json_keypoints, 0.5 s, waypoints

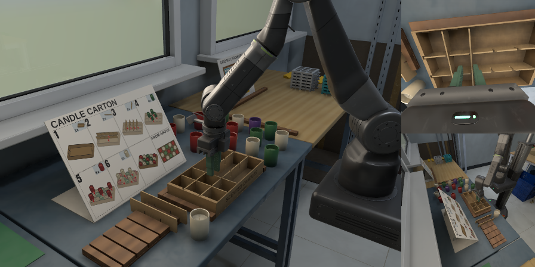R 458 175 75, 0 0 -100, 1 -100 0, 24. Base. Camera -53 966 625, 53 -74 -41, -81 -58 1
{"arm": {"points": [458.0, 175.3, 195.1, 457.7, 197.4, 75.1, 458.3, 153.2, 75.1]}, "base": [0.0, 0.0, 0.000]}

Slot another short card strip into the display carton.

{"arm": {"points": [487.8, 369.6, 213.8, 487.4, 391.7, 93.8, 488.0, 347.5, 93.9]}, "base": [-0.1, -0.2, 0.000]}
